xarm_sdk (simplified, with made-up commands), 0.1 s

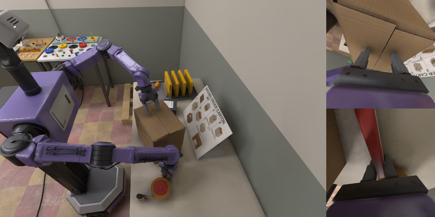R 620 -251 16, -12 -12 -99, 69 -72 0, 26. L 574 29 287, 21 -37 -90, 87 49 1, 60. Base. Camera 552 -606 961, 9 69 -72, 99 -12 1
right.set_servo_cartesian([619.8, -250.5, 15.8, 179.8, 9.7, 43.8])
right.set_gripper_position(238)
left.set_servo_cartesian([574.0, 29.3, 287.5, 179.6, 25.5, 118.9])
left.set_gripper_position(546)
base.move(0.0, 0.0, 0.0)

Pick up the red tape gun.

right.set_servo_cartesian([621.0, -250.4, 15.6, 179.8, 9.8, 43.8])
right.set_gripper_position(0)
left.set_servo_cartesian([575.2, 29.4, 283.2, 179.7, 25.2, 118.9])
left.set_gripper_position(543)
